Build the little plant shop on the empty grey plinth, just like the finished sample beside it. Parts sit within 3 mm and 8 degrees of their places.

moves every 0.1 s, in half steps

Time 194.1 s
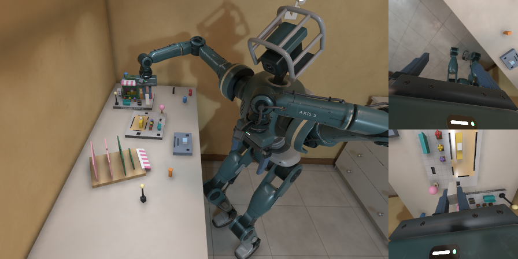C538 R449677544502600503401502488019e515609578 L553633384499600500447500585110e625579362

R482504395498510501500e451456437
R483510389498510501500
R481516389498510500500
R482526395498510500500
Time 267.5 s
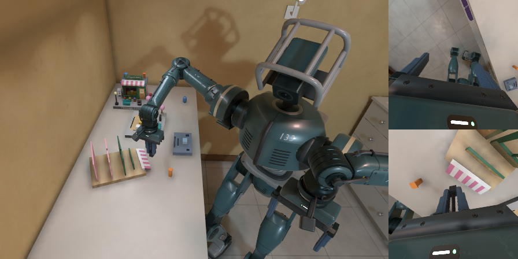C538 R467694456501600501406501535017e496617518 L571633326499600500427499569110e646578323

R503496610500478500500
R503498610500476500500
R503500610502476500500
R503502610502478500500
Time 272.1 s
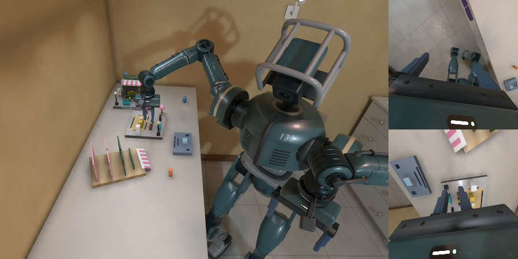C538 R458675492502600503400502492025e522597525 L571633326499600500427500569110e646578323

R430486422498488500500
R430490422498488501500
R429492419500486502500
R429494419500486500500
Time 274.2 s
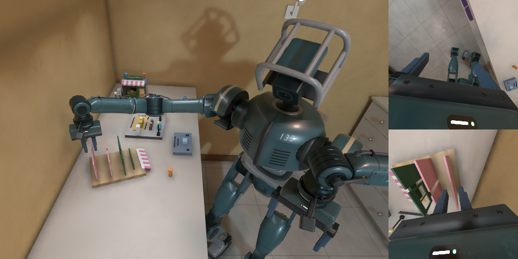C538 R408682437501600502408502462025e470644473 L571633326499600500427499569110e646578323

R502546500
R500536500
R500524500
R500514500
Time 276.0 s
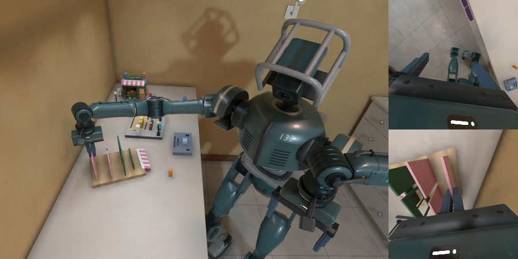C538 R408686437501600502407502463004e470646473 L571633326499600500427499569110e646578323

R500406502
R501400504
R503410513
R508424535500504500500e500454527
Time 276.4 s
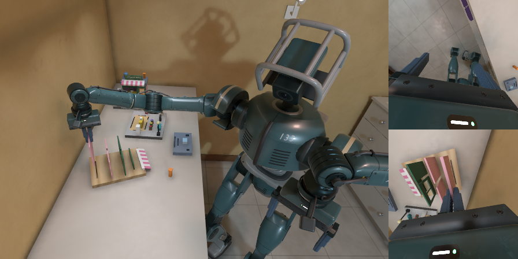C538 R408666438501600502407502463004e469638471 L571633326499600500427499569110e646578323

R514444561502508500500e510454562
R521464587500510500500e518466582
R524482600500512500500e528484589
R524496608500512500500
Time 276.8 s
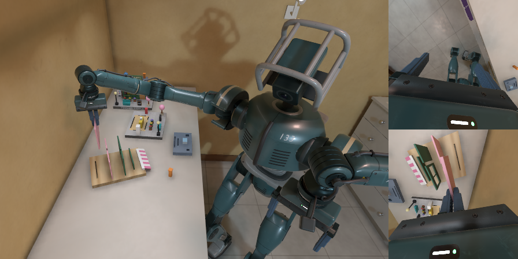C538 R412657455501600502405501470004e472631487 L571633326499600500427499569110e646579323

R524504608500512498500
R522510608500512498500
R522516606500512500500
R524518606500514500500
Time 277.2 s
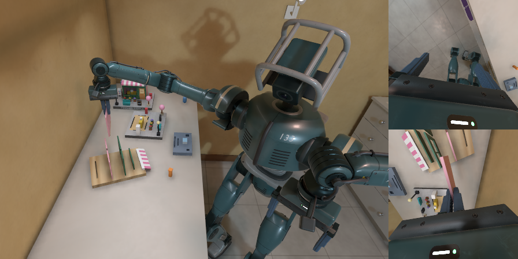C538 R417659478501600502402502478004e482629504 L571633326499600500427499569110e646579323

R525520604500514500500
R523524604500512500500
R523526604500512500500
R523530604500512500500
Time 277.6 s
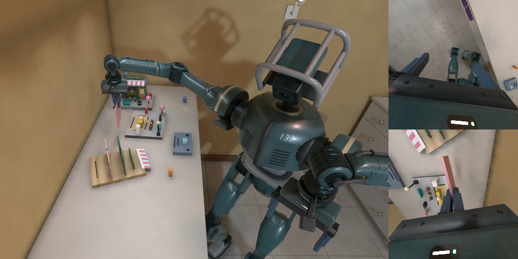C538 R423664501501600502401502488004e494622517 L571633326499600500427499569110e646579323

R523534602500512500500e542486532
R522542600502512500500
R519550593502512500500
R517558578500510500500
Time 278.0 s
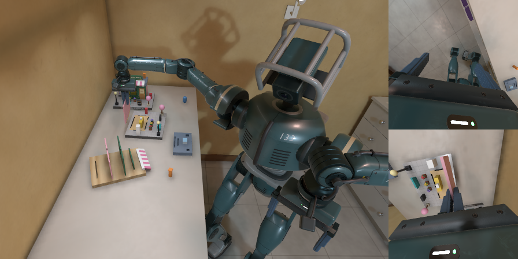C538 R428673522501600502400501496004e502619522 L571633326499600500427499569110e646578323

R511562556500508500500
R507556532
R503542513
R501522502
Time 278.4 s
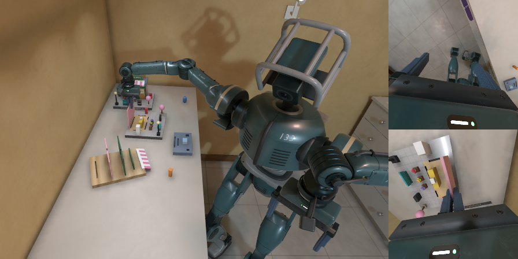C538 R430684531501600502400501500004e503620523 L571633326499600500427499569110e646578323

R500506500
hold
hold
R500502500
R504504499500502500500
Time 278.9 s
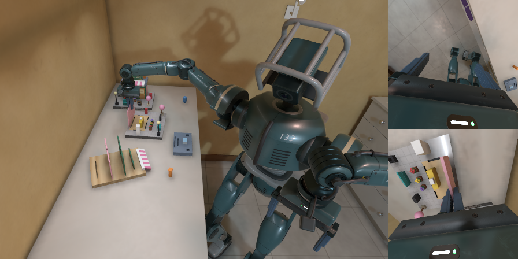C538 R430686531501600502400501500004e503620523 L571633326499600500427499569110e646578323

R504506499
R502506500
R500506500
hold
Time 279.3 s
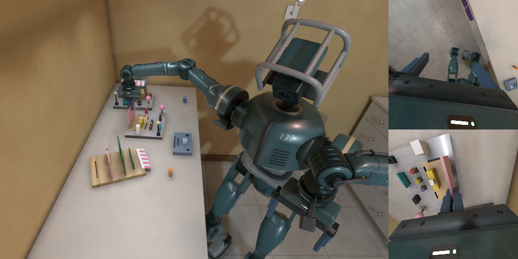C538 R430687531502600502400501501004e503620523 L571633326499600500427499569110e646578323

R500502500
hold
R500502498
hold
R502500500
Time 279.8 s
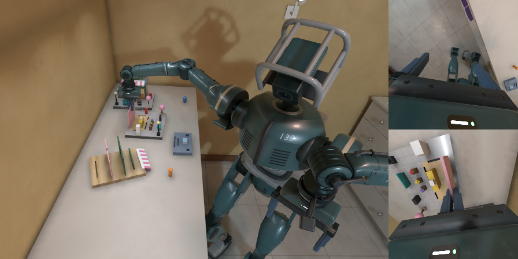C538 R430687530501600502400501501004e503620523 L571633326499600500427499569110e646578323

R501500502
hold
R498500501
hold
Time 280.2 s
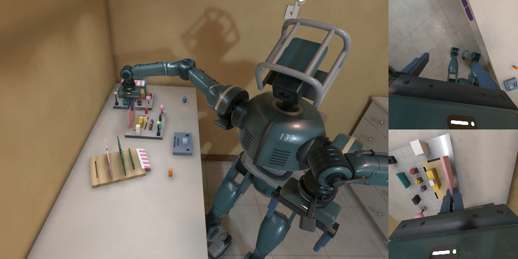C538 R430687531502600502400502501004e503620523 L571633326499600500427499569110e646578323

hold
R500502500
R500504500
R500506500
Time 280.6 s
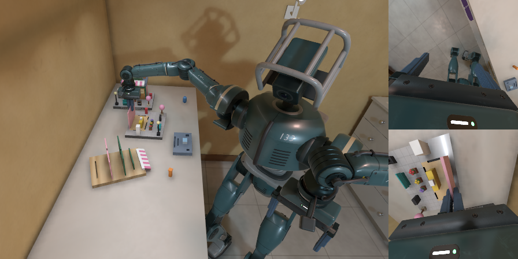C538 R430688531502600502400502501004e503620523 L571633326499600500427499569110e646578323

R500508500
R500510500
R500510500
R500506500
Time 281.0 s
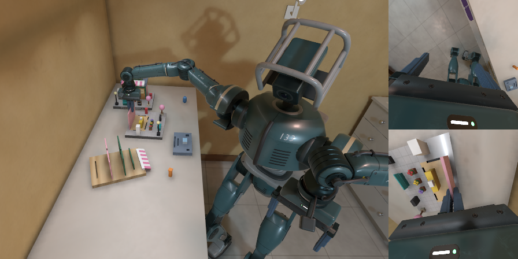C538 R430690531501600502400501501004e503621523 L571633326499600500427499569110e646578323

R500504500
hold
hold
R500502500500500498514
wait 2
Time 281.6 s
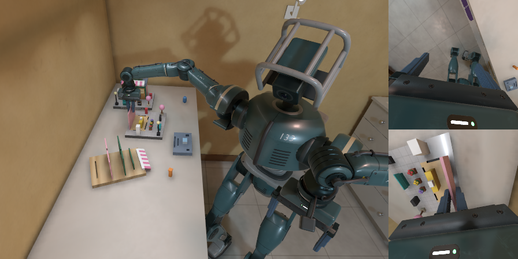C538 R430690531502600502400502501018e502621523 L571633326499600500427499569110e646578323

hold
hold
hold
hold
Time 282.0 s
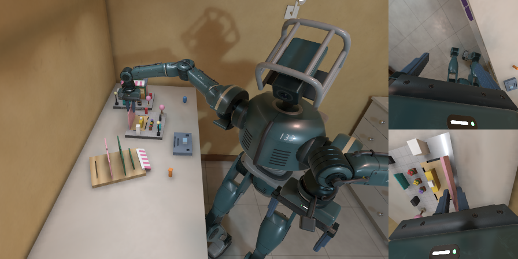C538 R430690531502600502400502501018e502621523 L571633326499600500427499569110e646578323

hold
R500474500
R499448498500500500507
R497432485502498500500
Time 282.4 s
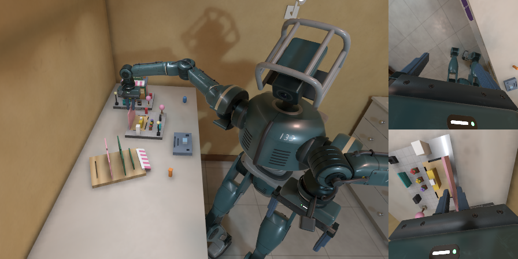C538 R430686530502600502400502501018e503620523 L571633326499600500427500569110e646578323

R497432469500496500500
R492440445500492500500
R487454423500488500500
R485470406500486500500
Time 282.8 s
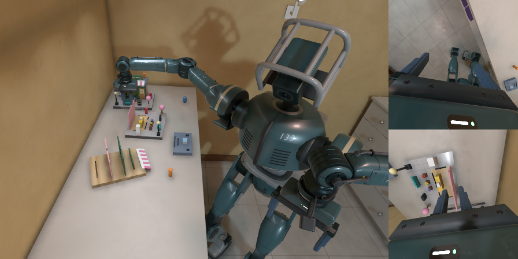C538 R428672519502600503400502495025e502619522 L571633326499600500427500569110e646578323

R487480400498486500500
R485490398498484500500
R485498398500484500500
R485504398500486500500
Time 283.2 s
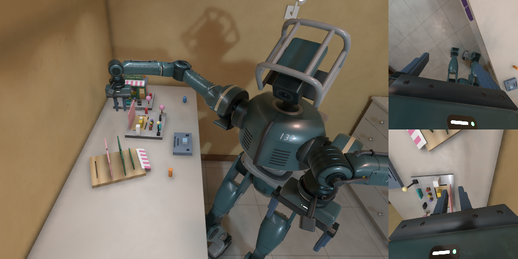C538 R425669497501600503401502484025e495621518 L571633326499600500427500569110e646578323

R485506400498486500500
R485508400498484500500
R485510398500484500500
R485514398500486500500
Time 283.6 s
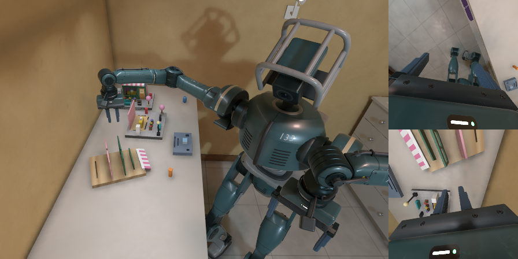C538 R421671476501600502404502473025e486627509 L571633326499600500427500569110e646578323

R484518402500486500500
R486524412500488500500
R489528425500490500500
R494530449498492500500
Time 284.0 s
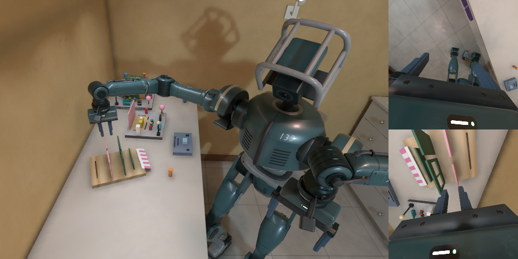C538 R418676457502600503407502464025e478633498 L571633326499600500427499569110e646578323

R496528472
R498518489
hold
hold
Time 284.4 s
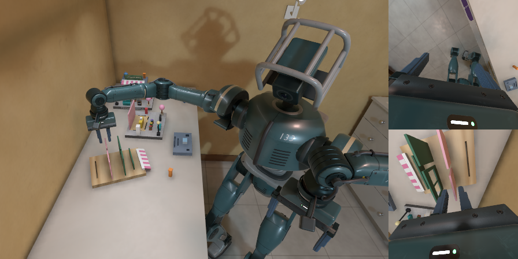C538 R418680453502600502407502463025e477634495 L571633326499600500427499569110e646578323

hold
R500522502500498500500
R500544502
R500546500
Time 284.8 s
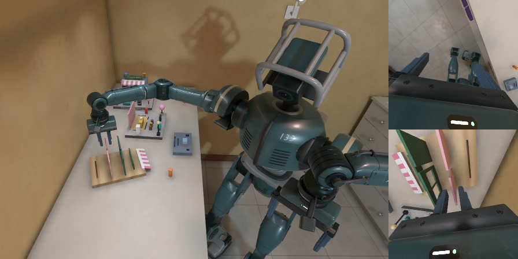C538 R418686453502600502408502462025e477635496 L571633326499600500427499569110e646578323

R500536500500500502500
R500524500
R500514500
R500506500
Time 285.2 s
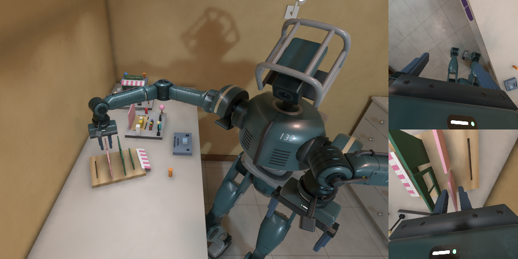C538 R418690453501600502408501462025e477636496 L571633326499600500427499569110e646578323

hold
hold
R500500500500500500475
hold
hold
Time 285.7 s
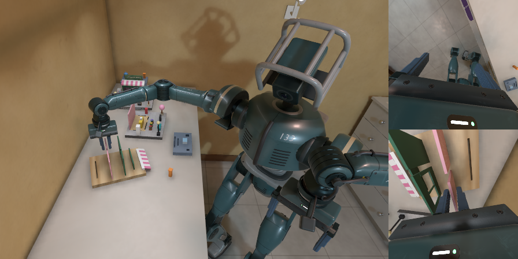C538 R418690453501600502408501462013e477636496 L571633326499600500427499569110e646578323

hold
hold
hold
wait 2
R500478500
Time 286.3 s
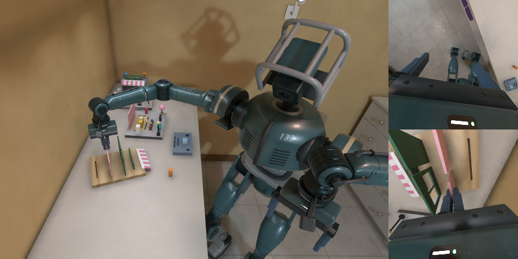C538 R418690453501600502408501462004e477636496 L571633326499600500427499569110e646578323

R501454502
R504432511502506500500
R505424524502514500500
R509428541500524500500
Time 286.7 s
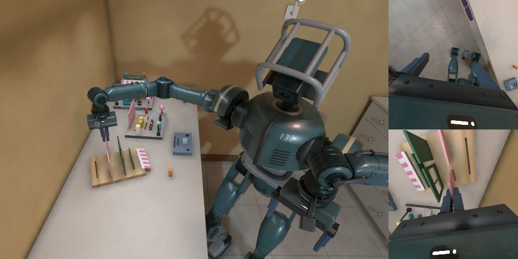C538 R418678456501600503406501466004e478634498 L571633326499600500427499569110e646578323

R513440557500532500500
R515454565500538500500
R517464568500540500500
R515472565500538500500
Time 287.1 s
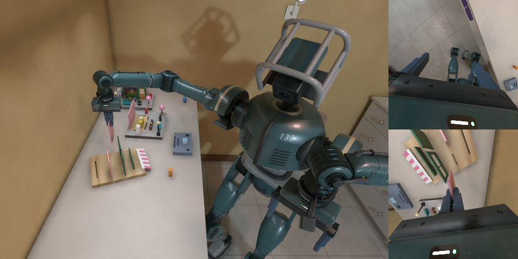C538 R422667469500600502400501492004e483628506 L571633326499600500427499569110e646578323

R516478563500538498500
R516480563500538498500
R515482567500538500500e531484534
R515484565500538500500e530488530
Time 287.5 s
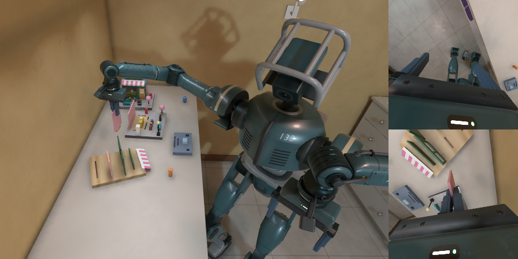C538 R425662482501600502402501521004e490624513 L571633326499600500427499569110e646578323

R515486565500538500500e528490527
R515488565500538500500
R515488565500538500500
R515488565502538500500
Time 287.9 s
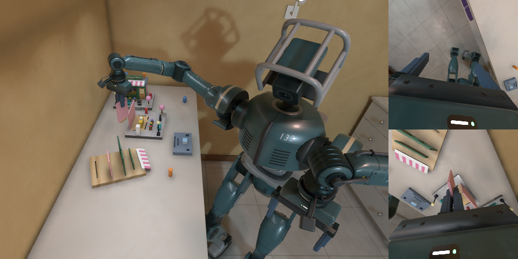C538 R428660495501600502410500544004e497622519 L571633326499600500427499569110e646578323

R515490565502538500500
R515492565500538500500
R515492565500538500500
R515494565500538500500
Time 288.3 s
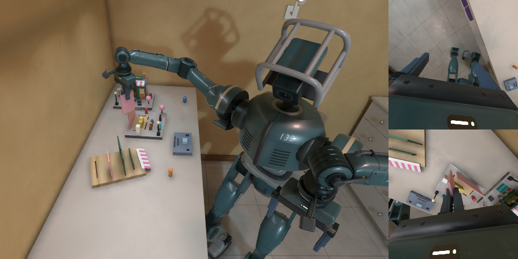C538 R432657510501600502429499571004e503619523 L571633326499600500427499569110e646578323

R515496565500538500500
R515496565502538500500
R515496565502538500500
R516500563500538500500
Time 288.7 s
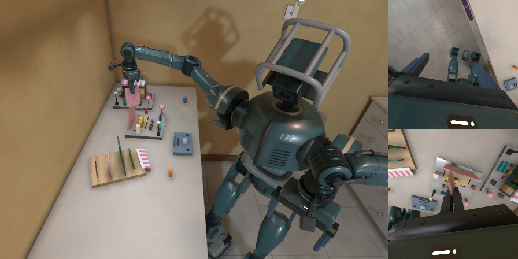C538 R436656524501600502452499588004e508617526 L571633326499600500427499569110e646578323

R515504565500538500500
R513508565500538500500
R515512565502538500500
R514524563502536500500
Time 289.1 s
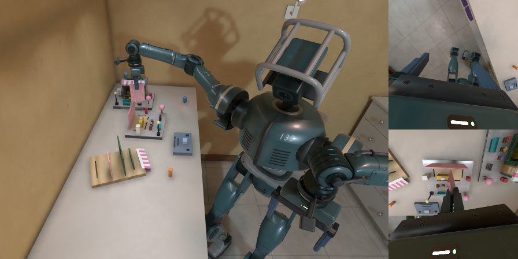C538 R439658538502600502479498598004e511617527 L571633326499600500427499569110e646578323

R515536559500534500500
R510556544500526500500
R506574528502518500500
R502586511
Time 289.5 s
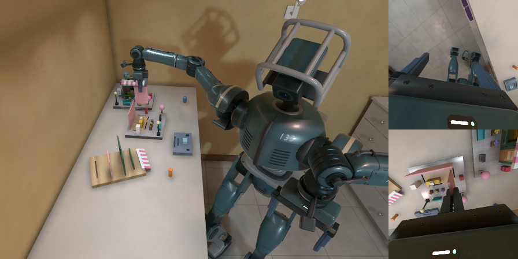C538 R442669548502600502499498600004e513619528 L571633326499600500427499569110e646578323

R500586502500502502500
R500568500
R500546500
R500524498
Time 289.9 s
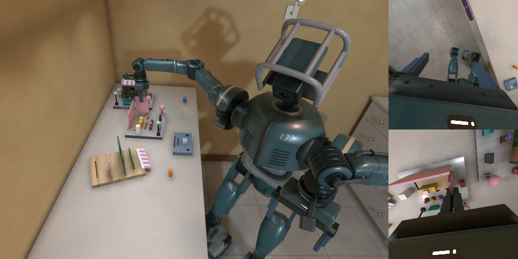C538 R442684549501600502500498600004e513623529 L571633326499600500427499569110e646578323

hold
hold
hold
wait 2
R496500501
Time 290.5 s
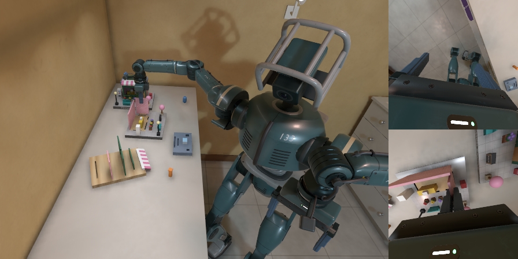C538 R442685549501600502500498600004e514623529 L571633326499600500427499569110e646578323

R491502502498502500500
R491504502
hold
R498502500
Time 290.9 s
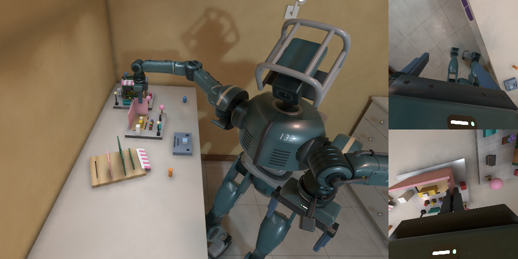C538 R441686549501600501501499600004e512624528 L571633326499600500427499569110e646578323

R500504500
R500506500
R498504500
hold
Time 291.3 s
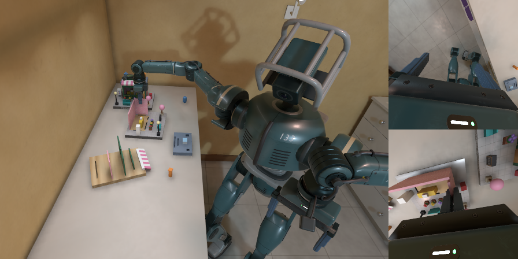C538 R440687549501600501501499600004e511624528 L571633326499600500427499569110e646578323

R500500498
hold
R502502500
R501502502
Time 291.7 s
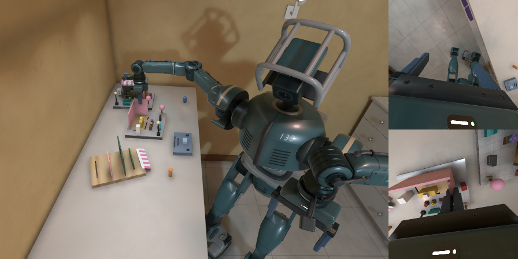C538 R440687549501600501501499600004e511624528 L571633326499600500427499569110e646578323

hold
R500500502
hold
hold
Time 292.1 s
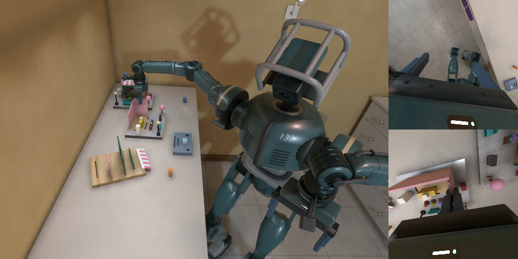C538 R441687549501600501501499600004e511624528 L571633326499600500427499569110e646578323

R498502500
hold
R500504500
R500506500
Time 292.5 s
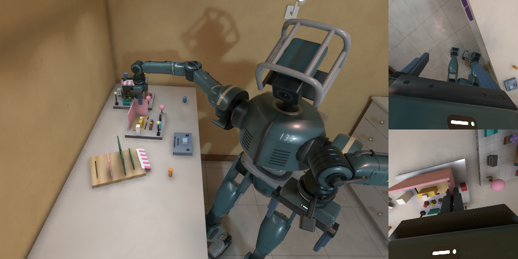C538 R440688549501600501501499600004e511624528 L571633326499600500427499569110e646578323

R500508500
R500510500
R500510500
hold
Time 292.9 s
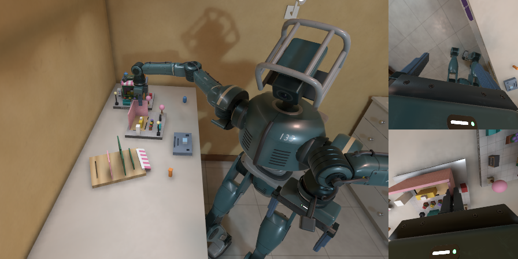C538 R440690549501600501501499600004e511625528 L571633326499600500427499569110e646578323

hold
R500500500500500500514
hold
hold
